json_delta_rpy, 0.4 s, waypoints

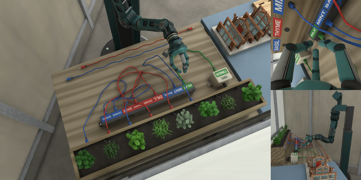R 441 377 105, 68 37 -64, -60 -23 -77, 19, tips 0 -18 153, 16 9 153, -15 9 152. Base. Camera 938 197 1057, -36 -6 -93, -6 100 -4

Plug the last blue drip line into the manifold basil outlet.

{"arm": {"position": {"x": -10.8, "y": -84.5, "z": 48.3}, "rotation": {"roll": 6.7, "pitch": -2.7, "yaw": -7.9}, "thumb": {"thumb_x": 0.0, "thumb_y": -0.7, "thumb_z": -0.1}, "index": {"index_x": -0.3, "index_y": -0.1, "index_z": 0.0}, "middle": {"middle_x": 0.5, "middle_y": -0.1, "middle_z": 0.4}}, "base": {"forward": 0.1, "left": 0.0, "turn_left": 0.0}}
